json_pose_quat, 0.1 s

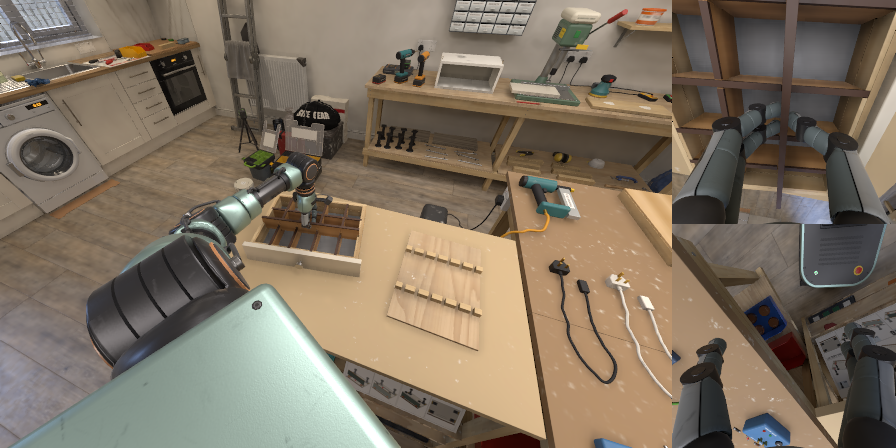R 237 -263 61, 2 -7 -100, -1 100 -7, 126, tips 0 -75 146, 12 74 147, -12 74 147. L 445 594 95, 4 3 -100, -78 -62 -5, 2, tips 0 10 145, 12 -9 146, -12 -9 147. Base. Head 49 45. Camera 105 63 721, 46 53 -71, 75 -66 0
{"right": {"position": [0.237, -0.263, 0.061], "rotation": [0.007, -0.005, 0.999, -0.037], "gripper": 0.126, "thumb": [0.000, -0.075, 0.146], "index": [0.012, 0.074, 0.147], "middle": [-0.012, 0.074, 0.147]}, "left": {"position": [0.445, 0.594, 0.095], "rotation": [0.023, -0.900, 0.436, -0.009], "gripper": 0.002, "thumb": [0.000, 0.010, 0.145], "index": [0.012, -0.009, 0.146], "middle": [-0.012, -0.009, 0.147]}, "base": [0.000, 0.000, 0.000], "head": [0.854, 0.789]}

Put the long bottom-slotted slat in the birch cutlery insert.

{"right": {"rotation": [0.007, -0.005, 0.999, -0.036]}, "left": {"position": [0.446, 0.595, 0.091], "gripper": 0.000, "thumb": [0.000, -0.011, 0.134], "index": [0.012, 0.008, 0.139], "middle": [-0.012, 0.008, 0.139]}}
